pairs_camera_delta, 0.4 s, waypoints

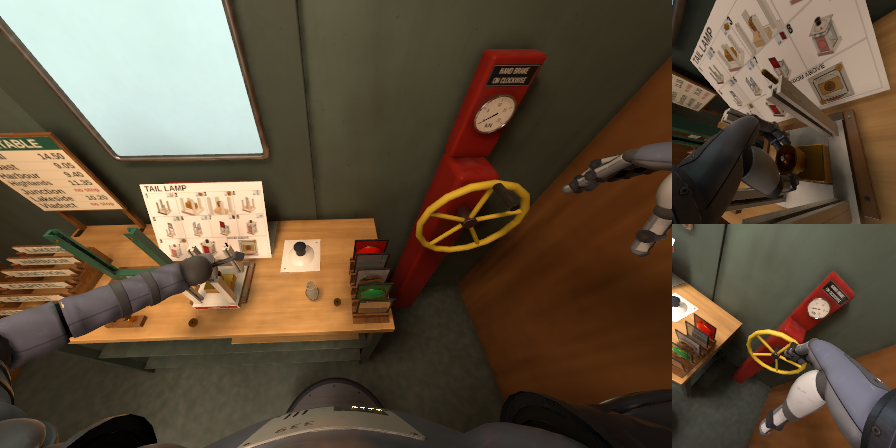R 387 -15 323, 0 65 76, -5 -76 65, 96, tips 15 -12 123, 21 106 124, 4 106 125, -13 107 122, -28 104 102. L -406 175 748, -12 69 71, 51 66 -55, 41, tips 13 -16 124, 24 -72 125, 6 -72 125, -10 -40 66, -22 -39 60. Base. Camera 769, 0 -65 -76

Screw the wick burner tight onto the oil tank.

R: position x=-1 y=+0 z=+0 thumb thumb_x=+0 thumb_y=+0 thumb_z=+0 index index_x=+0 index_y=+0 index_z=+0 ring ring_x=+0 ring_y=+0 ring_z=+0 | L: position x=+1 y=+0 z=+1 rotation rx=-0.2 ry=-1.3 rz=-1.6 grip=-18 thumb thumb_x=+2 thumb_y=-16 thumb_z=-2 index index_x=+0 index_y=+4 index_z=+0 middle middle_x=+0 middle_y=+4 middle_z=-1 ring ring_x=+0 ring_y=+0 ring_z=-4 little little_x=+2 little_y=+0 little_z=-3 | base forward=+0 left=+0 turn_left=+0.0
